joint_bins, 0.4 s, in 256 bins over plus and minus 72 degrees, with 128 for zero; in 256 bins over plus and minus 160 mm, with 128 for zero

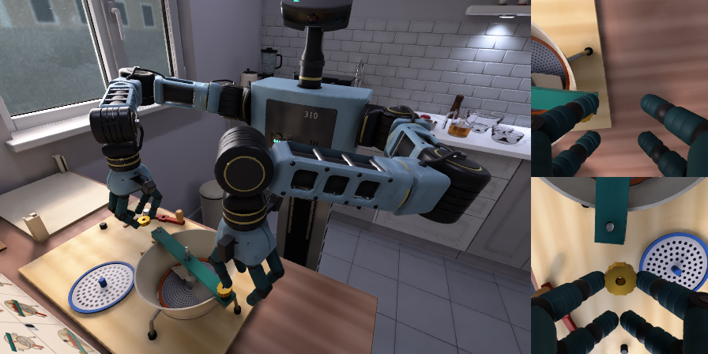R joints 109 59 -106 108 -81 87 -123, 458 -256 1031, 0 0 -100, 99 -17 0, 22, tips 19 -18 130, 19 20 131, -19 8 127, -19 -9 127. L joints 91 21 -79 79 -91 102 140, 518 70 1066, -1 1 -100, 15 99 1, 34, tips 19 25 131, 19 -25 131, -19 -25 131, -19 25 131. Torso joints 732. Base. Camera 751 203 1422, -78 -36 -51, -44 90 4

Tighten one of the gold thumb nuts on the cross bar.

127 120 130 125 130 128 99 16 128 126 129 128 130 129 128 130 129 128 127 128 128 118 126 115 126 125 133 77 128 128 128 128 128 128 128 128 128 128 128 128 128 128 128 128
